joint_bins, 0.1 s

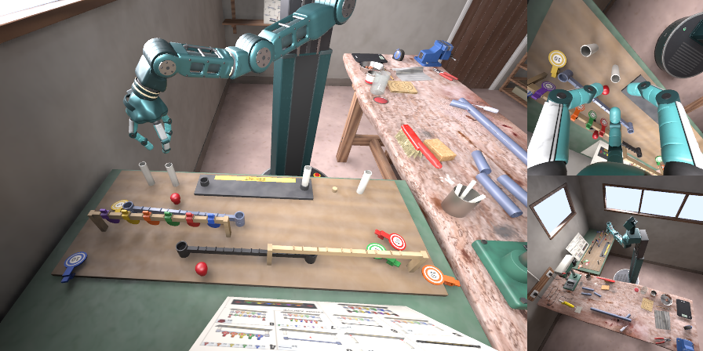R joints 68 69 37 -18 -70 -153, 295 -621 187, 0 0 -100, 8 100 0, 42, tips 0 -30 153, 26 15 153, -25 15 153. Torso joints 611. Base. Camera 913 -495 612, -68 21 -71, 29 96 1

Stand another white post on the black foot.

128 128 127 128 129 128 72 128 128 128 128 128 128 128 128 128 120 128 128 128
